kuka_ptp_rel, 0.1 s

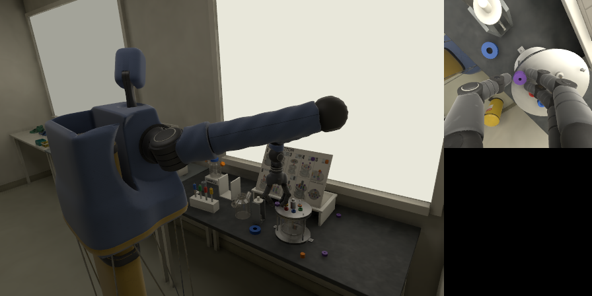R joints 110 50 -128 123 -65 -1 -167, 615 -307 186, 0 0 -100, 82 -57 0, 26, tips 0 -25 176, 15 23 178, -15 23 178. Torso joints 815. Base. Camera -448 -1109 954, 63 71 -33, 73 -68 -6

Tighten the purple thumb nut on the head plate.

GRIP(18.6)
SET_thumb({thumb_x 0.0, thumb_y 2.0, thumb_z 0.0})
SET_index({index_x 0.0, index_y -2.1, index_z 0.0})
SET_middle({middle_x 0.0, middle_y -1.9, middle_z 0.0})
